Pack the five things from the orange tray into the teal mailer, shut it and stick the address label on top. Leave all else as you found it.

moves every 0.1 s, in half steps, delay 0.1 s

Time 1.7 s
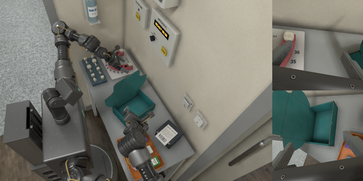C553 R513720373506566575579542456110e536692269 L497750484573567512524491403110e394699508

hold
Le497488496
Le494470489
Le491450481
Le492440475
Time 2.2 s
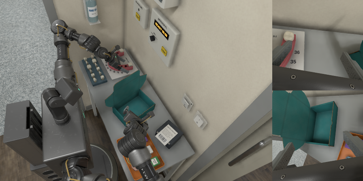C553 R513720373506566575579542456110e536692269 L497750485573567512524491403110e394697507

Le493436471
Le497438470
hold
hold
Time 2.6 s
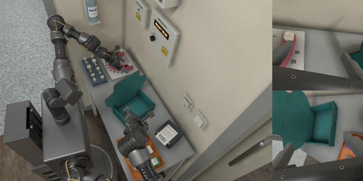C553 R513720373506566575579542456110e536692269 L497750485573567512524491403110e393684502

hold
hold
R500496500 L500496500
R500488498e500488500 L500488498e499482496
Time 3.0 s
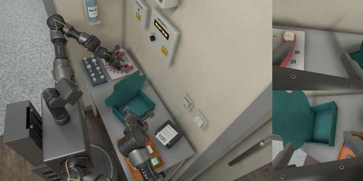C553 R513720373506566575579542456110e536692269 L497750485573567512524491403110e392683501

R500476498e500476500 L500474498e502468498
R500462500e500462500 L500462500e502458500
R500452500e498454500 L500452500e498454498
R500444500e496448501 L500446500e497448494
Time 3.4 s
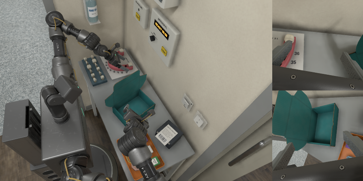C553 R513716373506566575579542456110e536688269 L497745484573567512524491403110e392678501

R500448500e498452500 L498448500e497452496
R500454500e500454500 L498454500e498456500
R500454500e500454500 L500454500e500454500
R500452500e500452500 L502452500e500452500
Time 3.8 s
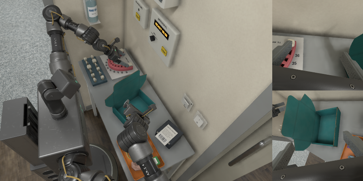C553 R513704373506566575579542456110e536678269 L497734484573567512524491403110e392668500

R500452498e500454500 L500452500e500454500
R498454498e500454500 L500454498e500456500
R498458500e500458500 L500458500e500458502
R500460500e500458500 L500460500e502458502
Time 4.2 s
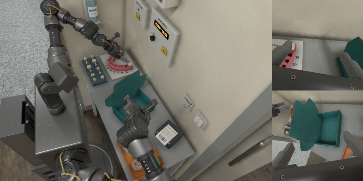C553 R512695373506566575579542456110e535669269 L497724484573567512524491403110e392658500

R500458500e502458500 L500458500e500456502
R500454500e500454500 L500454500e500454500
R500456500e500456500 L500454500e500456500
R500456500e500456500 L500456500e500456500
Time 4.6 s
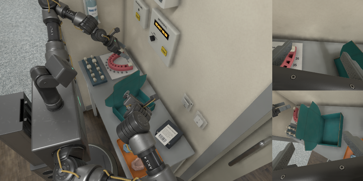C553 R512686373506566575579542456110e536660269 L497715485573567512524491403110e392650500

R500462500e502460500 L500464500e503460504
R500474500e504468499 L500474500e503470506
hold
hold
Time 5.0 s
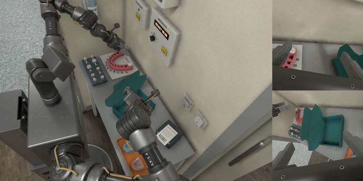C553 R512680373506566575579542456110e536652269 L497709485573567512524491403110e392642500

hold
hold
hold
hold
R500498500 B494500503
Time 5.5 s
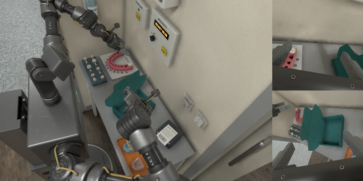C553 R512680373506566575579542456110e536651269 L497709484573567512524491403110e393641501

B482500507
B468500513
B456499519
B446499524
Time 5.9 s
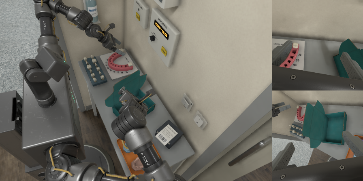C553 R508680373504567575580543458110e531651269 L490710484573568513526491404110e384641498

L489496498 B439499525
B435499525
B436498527
B439498526
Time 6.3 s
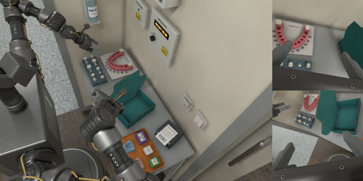C553 R478680371498566575583542464110e513651270 L451709480572567519534491406110e350642488

B445499522
B455499517
L508500501 B466499514
B480500509
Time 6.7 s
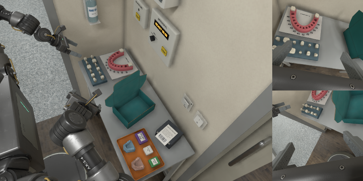C553 R457679367494566575585542469110e497651269 L424708475571567523539491408110e319642476

hold
hold
L507504503
hold
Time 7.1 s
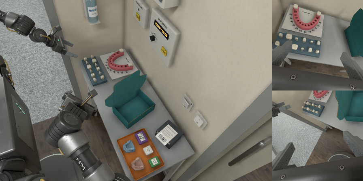C553 R453680367493566574586542470110e493651269 L419709474570567524540491409110e313641473

hold
hold
hold
hold
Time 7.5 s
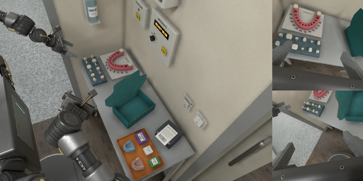C553 R452679367493566575586542470110e493651269 L418709474570567524540491409110e313641473

hold
hold
hold
R511518504501492496460 L494502501493496497460
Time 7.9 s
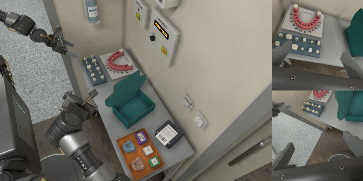C553 R453680367493566574586542470110e493651269 L419709475570567524540491409110e313641473

R526542512503484493460 L490508504487490494460
R544566519504474489460 L485512506480484491460
R550576522508468487460 L481516509476482490460
R554584522508464487460 L479518507472480488460
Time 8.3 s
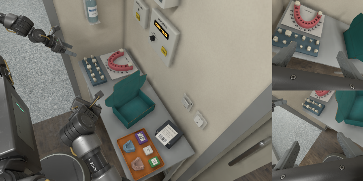C553 R459689370487565575591538483077e496661268 L416710475571566523547480414084e309646473

R554584522508464485470 L479518505472480488460
R554586524510464484500 L482518503470480489460
R556586523510464484500 L486520500470480489460
R556588523508464485500 L493520495468480489465
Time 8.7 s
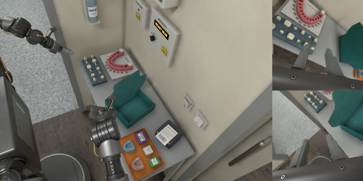C553 R468704374476563574595530505040e499680267 L412714476574565520554462425034e301655473

R556586523507464483500 L498522490468482489500
R554586522510466484500e503534520 L507524483466486491500
R556586522510464484500e500526526 L514526475464488491500
R556586522508464485500 L525524468464490491500
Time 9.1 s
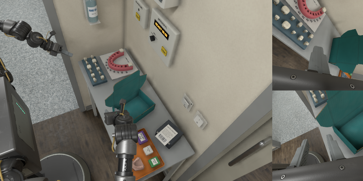C553 R481724379463562569593518533040e500691269 L413719474577563514559440445000e299659473

R556584523507464483500 L536524462463492494500
R554582522508466485500 L551522453463496496500
R550576520508470485500 L561518450465498497500
R541560514506476489500 L563510452469500499500e588688547
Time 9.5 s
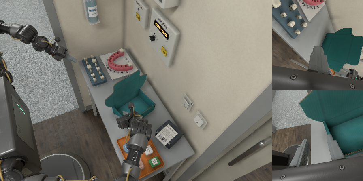C553 R492740383453563562583506556040e500694280 L421723465579562501558426465000e305669479

R528542510505484491500 L564504455476500502500e615676536
R519528507503488493500 L566498455480502503500e631626524
R511516502 L577496449483504507500e650574515
R506506499 L591494445483504511500e652530514
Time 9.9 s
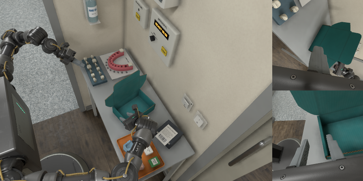C553 R497749386450564558576500565040e500694289 L434724457578561490559422478000e325701487

L599488450488504514500e653486510
L594486457494502515500e638462504
R500498500 L578484467498502511500e607456497
L557488477497502509500e574462494
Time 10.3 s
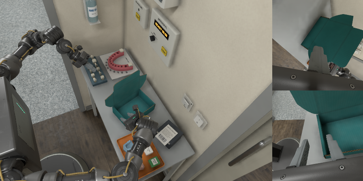C553 R498749386450564558576500565040e499694290 L453722447572568483565426483000e356702489

L531490489e540476496
hold
L500500500
hold
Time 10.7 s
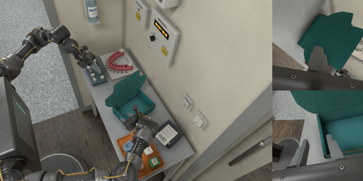C553 R498749386450564558576500565040e499694290 L459721445570569482567428483000e366697488

hold
R498516511
R493534521
R492546528
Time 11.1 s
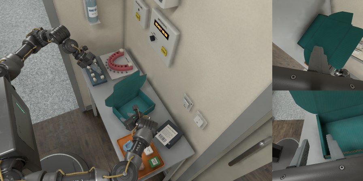C553 R497751387450564558576500565040e499694291 L459721445570569482567428483000e365697488

R494548523
R492548515
R493546509500502498500
R495542505 L500498498
